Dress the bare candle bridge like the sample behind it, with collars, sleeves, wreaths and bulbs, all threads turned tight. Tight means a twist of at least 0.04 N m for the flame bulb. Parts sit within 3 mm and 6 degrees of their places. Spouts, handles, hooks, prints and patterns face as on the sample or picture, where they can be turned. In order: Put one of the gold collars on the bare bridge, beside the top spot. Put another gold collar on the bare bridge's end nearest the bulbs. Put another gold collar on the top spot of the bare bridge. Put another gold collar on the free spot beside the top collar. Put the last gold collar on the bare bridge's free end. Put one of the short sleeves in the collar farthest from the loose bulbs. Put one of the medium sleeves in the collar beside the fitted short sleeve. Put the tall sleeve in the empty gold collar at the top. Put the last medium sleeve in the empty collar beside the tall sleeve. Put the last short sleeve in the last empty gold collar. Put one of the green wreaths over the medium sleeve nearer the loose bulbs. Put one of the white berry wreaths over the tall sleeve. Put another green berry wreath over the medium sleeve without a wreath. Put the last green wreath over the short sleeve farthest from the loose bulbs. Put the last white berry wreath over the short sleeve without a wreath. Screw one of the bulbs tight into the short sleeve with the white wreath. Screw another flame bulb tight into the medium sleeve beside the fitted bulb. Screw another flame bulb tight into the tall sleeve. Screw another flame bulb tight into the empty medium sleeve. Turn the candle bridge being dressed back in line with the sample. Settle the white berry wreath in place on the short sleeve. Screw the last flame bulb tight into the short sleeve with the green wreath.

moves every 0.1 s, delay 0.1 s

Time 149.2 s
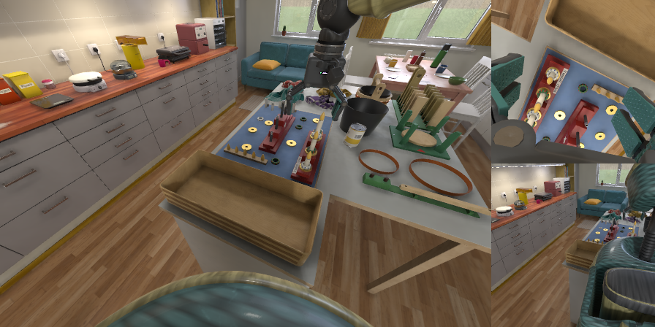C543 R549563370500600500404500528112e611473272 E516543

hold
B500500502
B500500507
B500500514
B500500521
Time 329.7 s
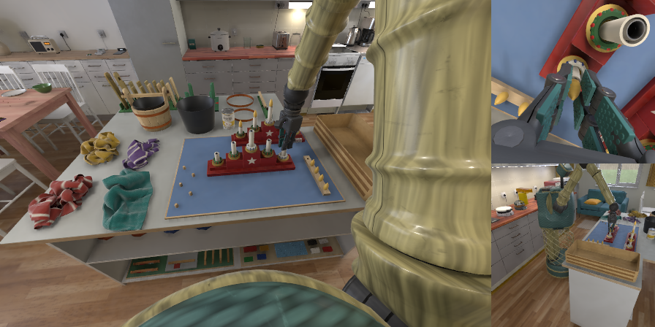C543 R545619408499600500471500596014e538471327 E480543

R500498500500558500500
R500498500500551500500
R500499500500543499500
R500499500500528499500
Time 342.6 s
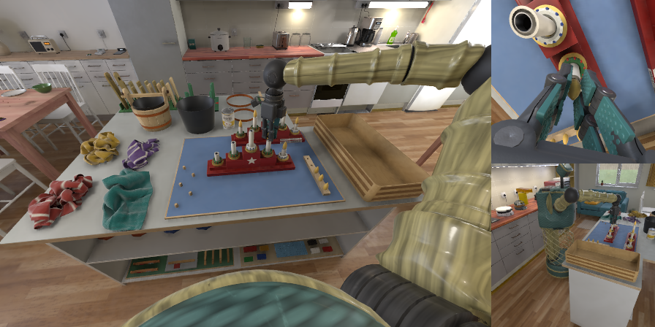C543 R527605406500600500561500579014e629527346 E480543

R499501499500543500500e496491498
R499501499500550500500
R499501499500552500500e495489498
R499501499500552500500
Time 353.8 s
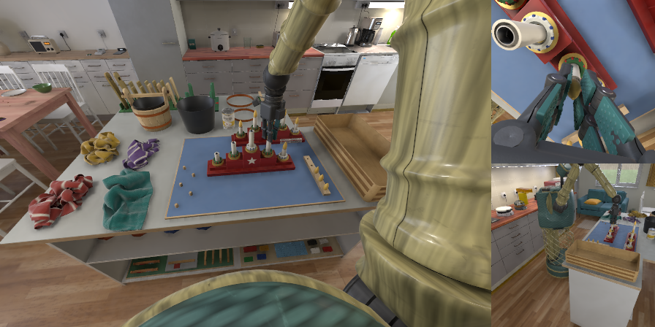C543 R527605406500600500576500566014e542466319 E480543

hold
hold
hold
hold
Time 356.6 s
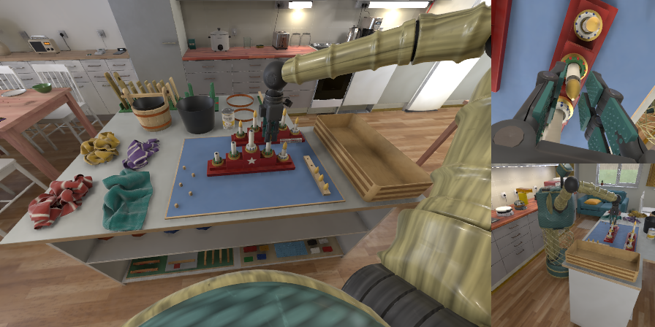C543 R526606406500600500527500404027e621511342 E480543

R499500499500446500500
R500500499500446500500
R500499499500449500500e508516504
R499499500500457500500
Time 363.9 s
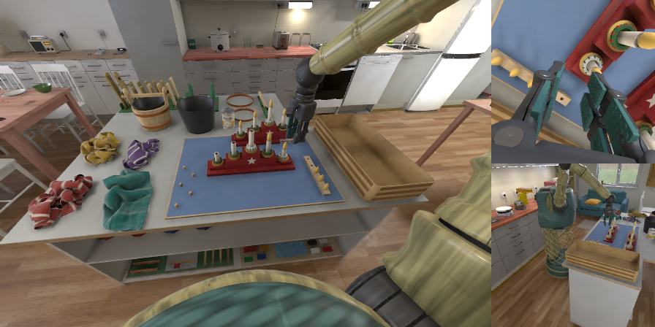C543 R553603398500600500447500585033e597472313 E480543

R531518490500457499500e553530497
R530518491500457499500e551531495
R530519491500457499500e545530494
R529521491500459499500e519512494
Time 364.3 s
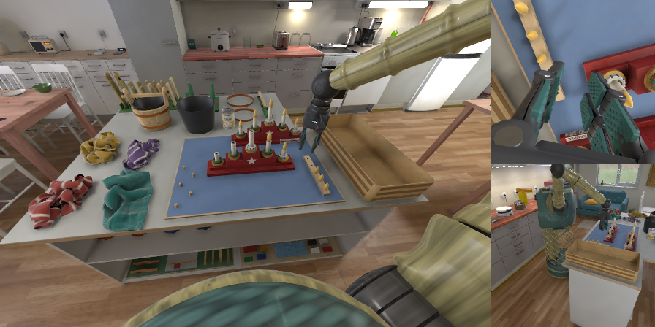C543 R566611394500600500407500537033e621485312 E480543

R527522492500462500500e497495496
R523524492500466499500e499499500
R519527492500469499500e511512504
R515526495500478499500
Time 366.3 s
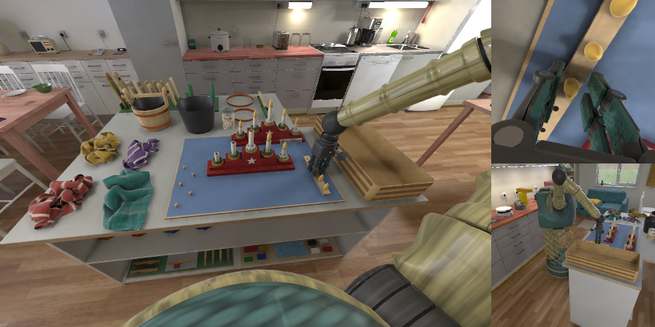C543 R580640390500600500405500468033e629497320 E480543

hold
hold
hold
R498498499
R498491499500500500496
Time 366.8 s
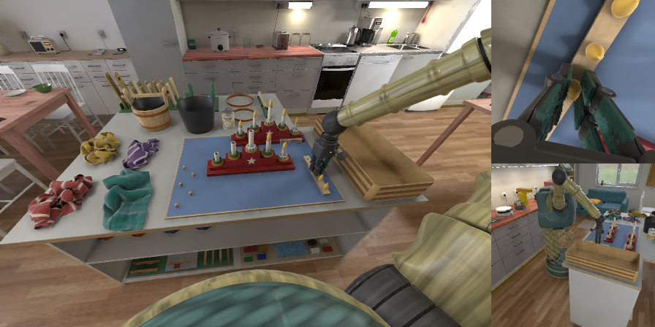C543 R580640390500600500405500468014e628497320 E480543

R498481500500499500500
R495467500500495500500e507493481
R492459501500490500500e509494478
R484457502500481500500e502491483
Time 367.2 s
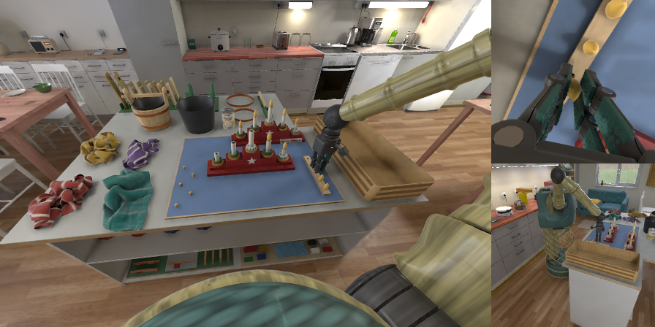C543 R580632390500600500406500465014e630494315 E480543

R477461504499471499500e489484492
R471465505499464499500e490490499
R467470505500461500500e501503503
R467475505500458501500e508512508
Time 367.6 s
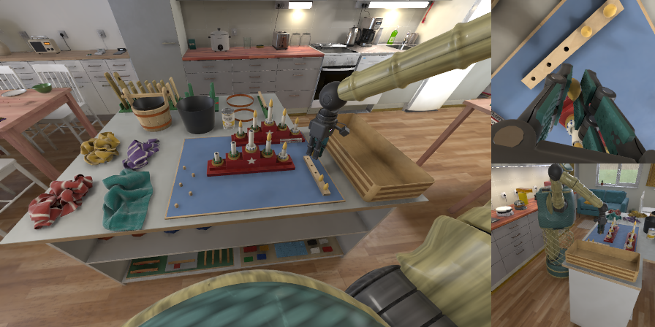C543 R571615392501600500427501432014e628489311 E480543

R467478506500457500500e508515513
R465479507500456500500e505515516
R464479506500456500500e501514517
R465479505500456500500e498512517
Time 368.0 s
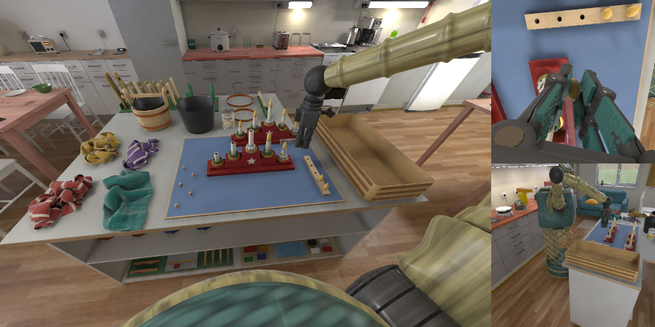C543 R556605394501600500482500402014e630495315 E480543

R465479505499456500500e495510518
R465479506499456501500
R465479506500456501500
R465479506500456501500
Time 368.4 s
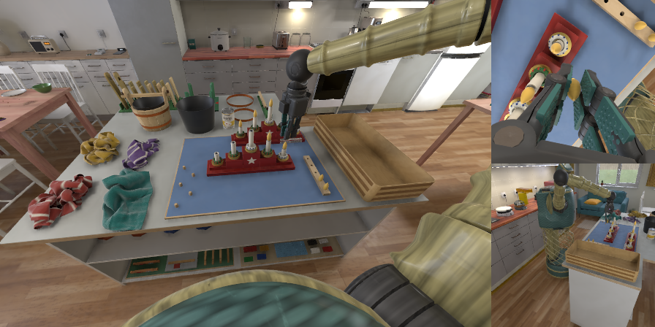C543 R541596397501600500546499411014e627498323 E480543

R465479505500456500500e487505520
R465479506500456500500e486506520
R465480506500456500500e484504519
R464481506500455501500
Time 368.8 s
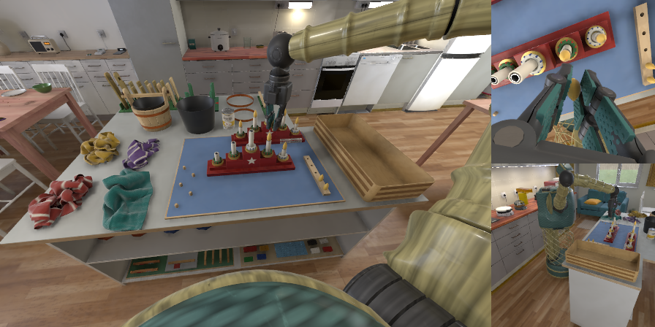C543 R527587399501600500590499457014e621500332 E480543

R464484505500455501500
R467491505500458500500
R472498505500463500500
R480507503500474500500
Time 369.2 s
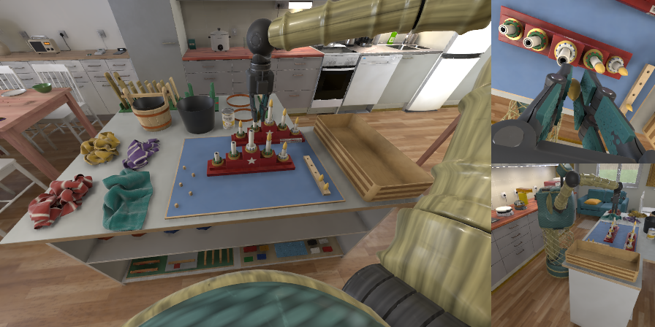C543 R512580402501600500598499521014e612501340 E480543

R490512502500487501500e496509511
R496509500500495501500e500507506
Re501503502
hold
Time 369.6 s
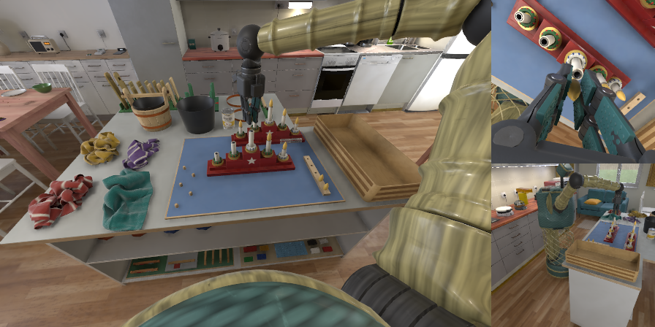C543 R506584403500600500589500545014e608504345 E480543

hold
R501506500500492500500
R503512501500483500500
R503516502500479500500
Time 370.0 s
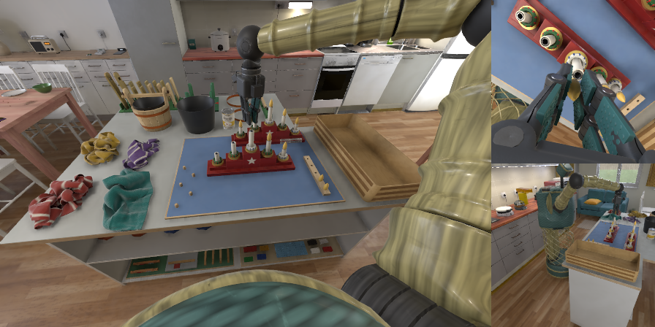C543 R506585403500600500587500549014e609505346 E480543

R502515501500479500500
R501512500500483500500
R500509499500488500500
R500507499500490500500
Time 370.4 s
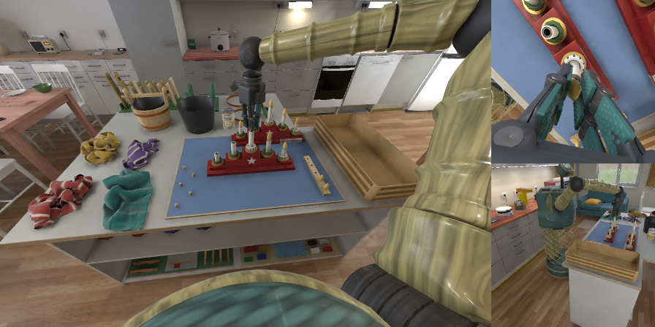C543 R507591404500600500569500572014e611510348 E480543

R499506499500491500500
R498504499
R498504499
hold
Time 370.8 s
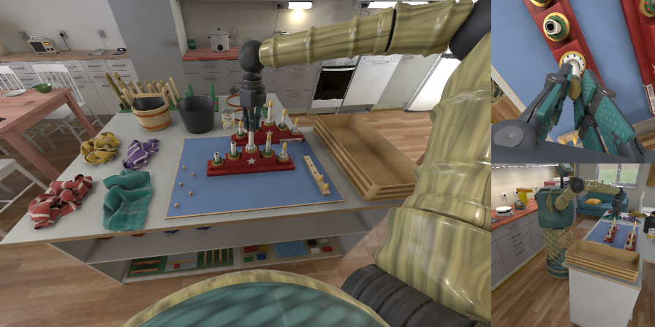C543 R508592404501600500560499580014e611511349 E480543

hold
R498502499500515501500e500500500
R498501499500531501500
R498501499500543501500
R498501499500551500500
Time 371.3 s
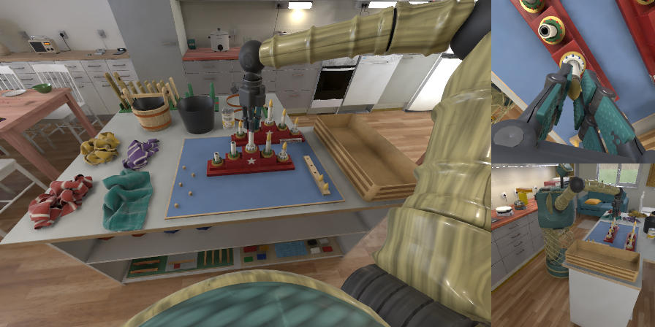C543 R507592404500600500576500565014e610510348 E480543

R498501499500556500500e488481491
R498501499500557501500
R498501499500557501500
R498501499500558500500
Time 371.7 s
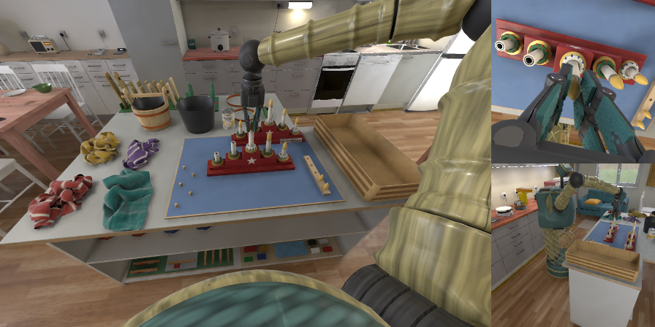C543 R508592404500600500600500493014e606501344 E480543

R498501499500558500500e481475487
R498501499500558501500
R499501499500559501500
R499501499500560500500e471471483
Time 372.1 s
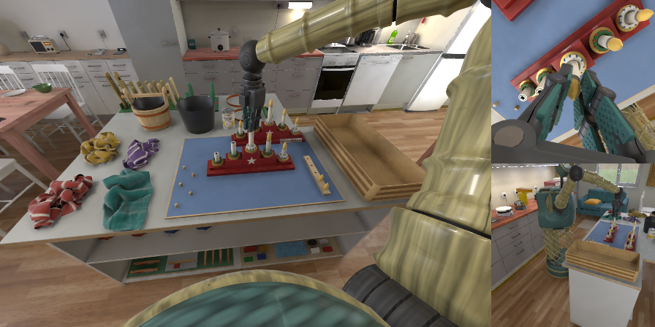C543 R507592404500600500561500421014e598490338 E480543

R499501499500560500500
R499501499500560500500
R499501499500561500500e459473480
R499501499500561499500
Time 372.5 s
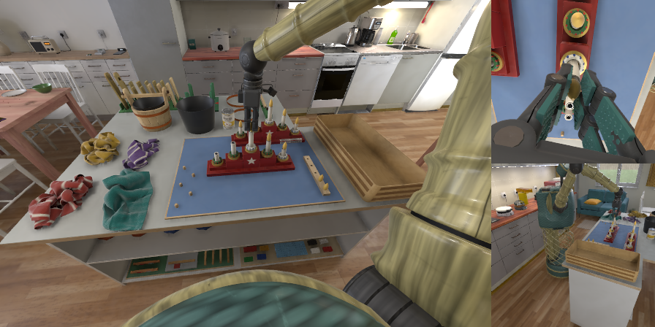C543 R507592404500600500478500402014e584478331 E480543

R499501499500561500500
R499501499500560500500e452480480
R499501499500560499500
R499501499500560499500
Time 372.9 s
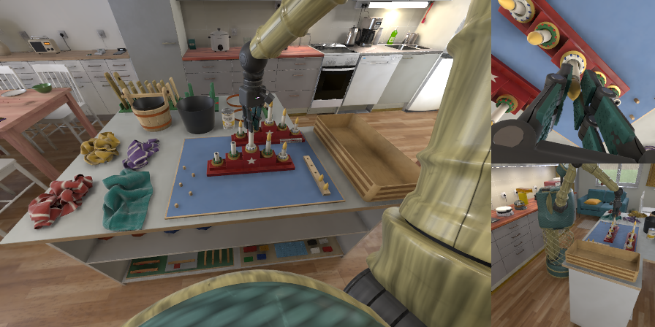C543 R507592404500600500410500456014e565468322 E480543

R499501499500561500500e446489481
R499501499500561500500
R499501499500560500500
R499501499500560499500e444499484
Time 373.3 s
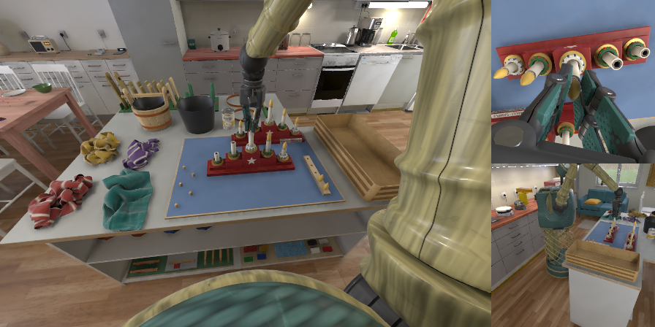C543 R507592404500600500409500542014e543463313 E480543

R499501499500560499500
R499501499500560500500
R499501499500555500500
R499501499500546499500
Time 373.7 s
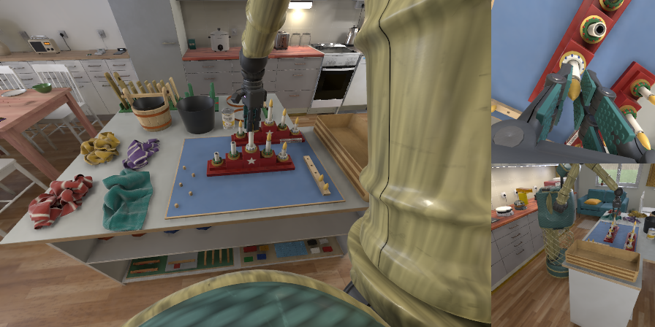C543 R507592404500600500474500597014e520464307 E480543

R499501499500531499500
R499501500500515500500
hold
hold
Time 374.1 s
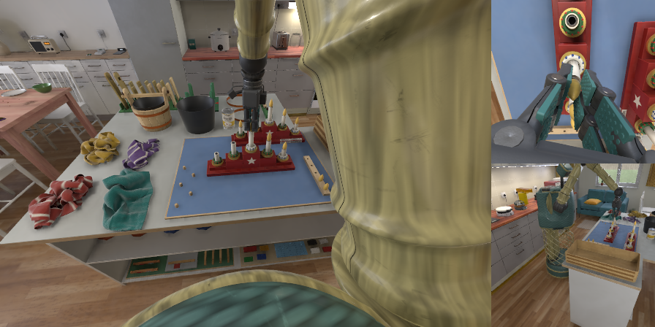C543 R508592404500600500521500598014e507467304 E480543

R499501499500500500513
hold
hold
R499500500
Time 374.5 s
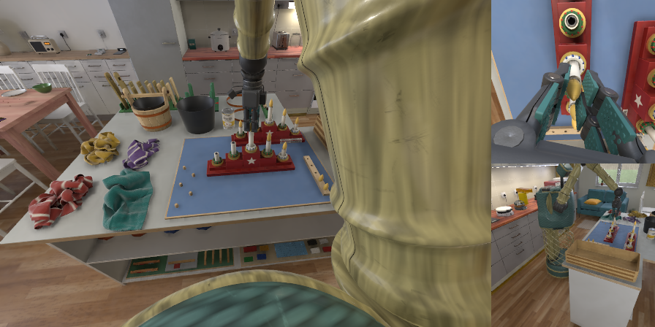C543 R507592403500600500522500598027e507467304 E480543

R499499500500497500500
R500499500500485500500
R500500500500470500500
R501500500500455500500e544490510
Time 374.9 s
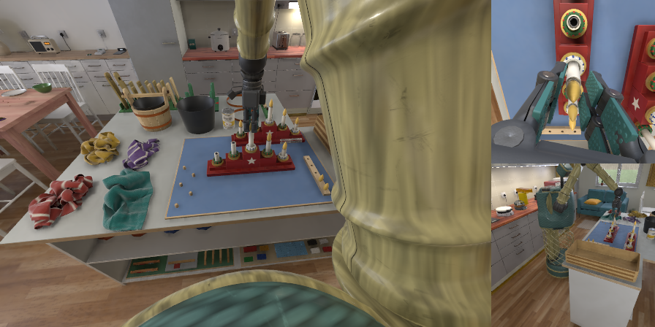C543 R507592404500600500513500599027e509466304 E480543

R500499500500445500500
R500499500500441500500
R500500500500440500500
R500500500500441500500e557501518
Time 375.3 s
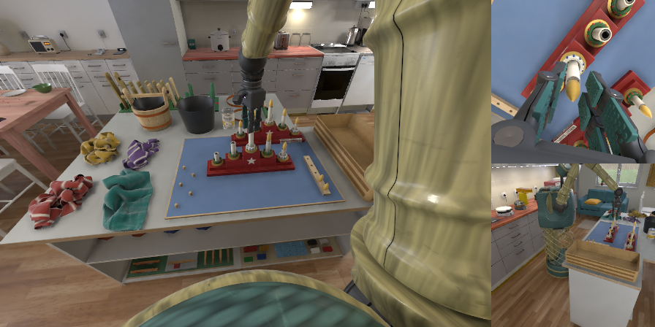C543 R507592404500600500441500581027e529463309 E480543

R500499500499440500500
R500499500499441500500
R499500499500441500500
R499500499500441500500e553515520
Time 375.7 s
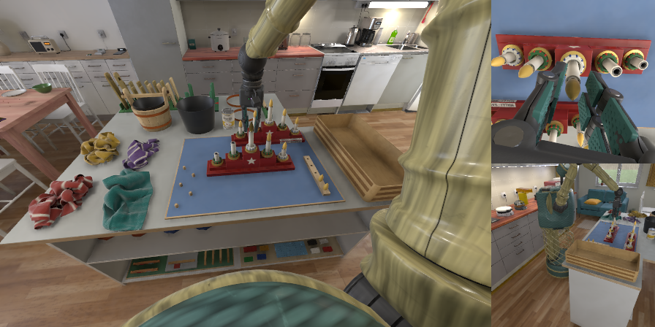C543 R507592404500600500400500504027e552465317 E480543

R500500499500440500500
R501500500500440500500
R500500500499441500500
R498499500499441500500e544528522
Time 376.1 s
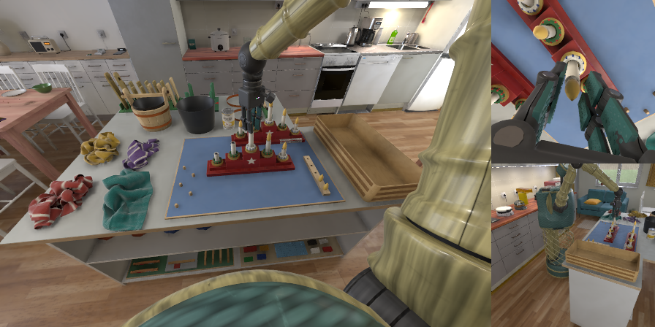C543 R507593403501600500434501425027e574472325 E480543

R499500500500440500500
R500500500500440500500
R500500499500441500500
R499500499500442500500e530530518
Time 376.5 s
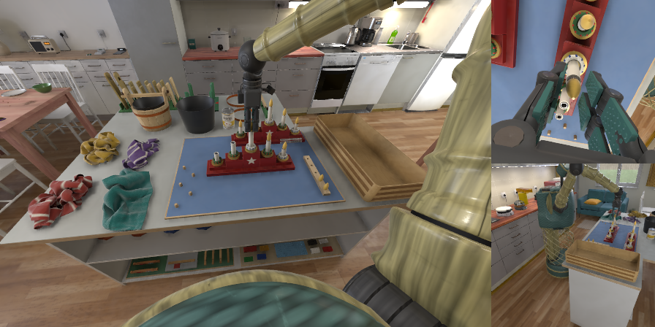C543 R507592404501600500517500401027e591483334 E480543

R499500500500442500500
R500500501499443500500
R500500500499443500500
R499500499500444500500e518526513
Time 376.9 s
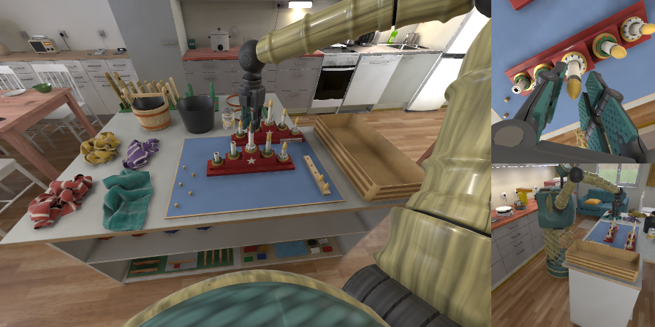C543 R507592404500600500586500449027e602495341 E480543

R499499499500445500500
R500500499500446500500
R500500500500446500500e512521510
R499500499500448500500
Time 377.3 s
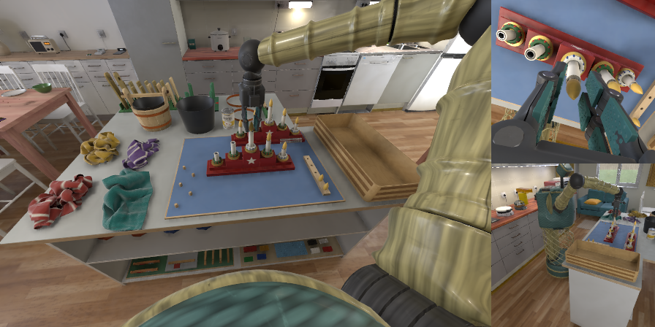C543 R507592404500600500596500528027e608505346 E480543

R500500500500456500500
R499500500500468500500
R499499499500485500500
hold
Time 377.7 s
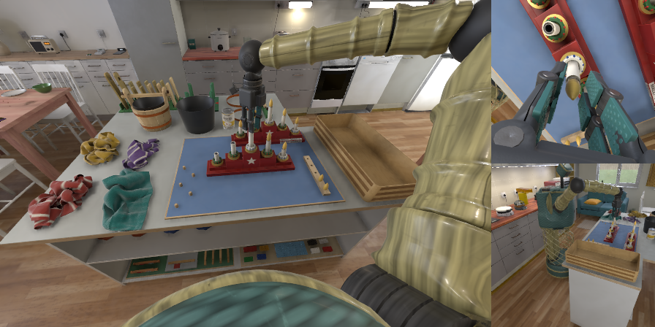C543 R507592404500600500560500580027e612512349 E480543

hold
hold
R500500500500500500484
hold
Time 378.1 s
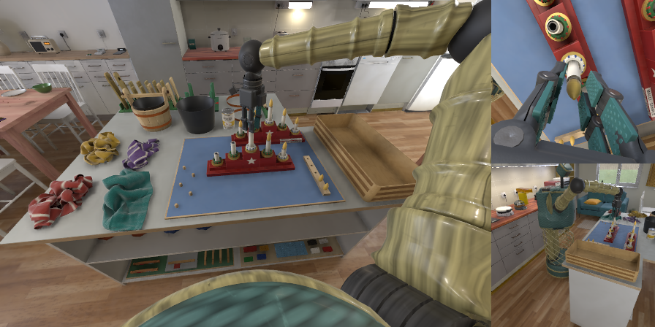C543 R507592403500600500557500582027e612512349 E480543

hold
hold
R499499499500506500500e499501501
R499499499500520500496
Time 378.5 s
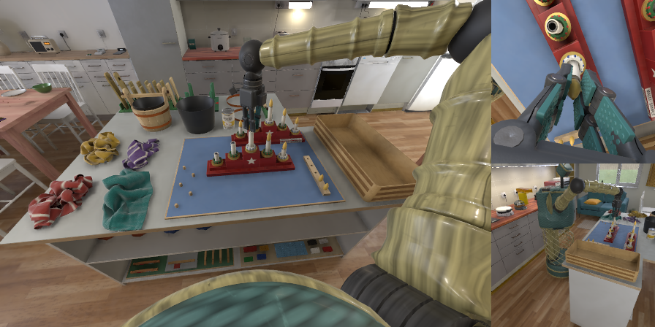C543 R507592404500600500558500581014e612512349 E480543

R499499499500534500505
R499500499500546500500
R499500499500552500500e490482492
R499500499500554500500
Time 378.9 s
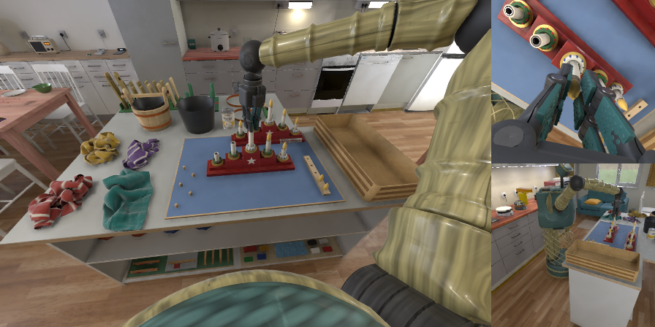C543 R507592404500600500592500539014e610508347 E480543

R499500499500555500500
R499500499500556500500e485477489
R499500499500557500500
R499500499500558500500
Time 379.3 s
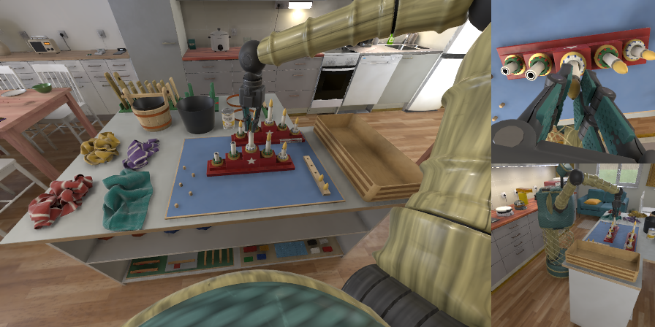C543 R507592404500600500591500459014e604499343 E480543

R499500499500557500500e478475486
R499500499500557500500
R499500499500558500500
R499500499500557500500e469473483
